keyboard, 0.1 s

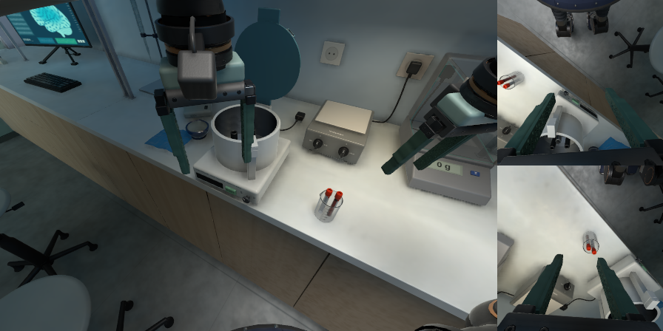R 273 250 253, -5 98 21, -98 -1 -18, 54. L -48 207 222, 0 100 0, -97 0 -26, 80. Camera 514, 0 70 71, 100 0 0

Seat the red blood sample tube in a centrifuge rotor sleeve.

R> d1 f6 w5 i1 x22
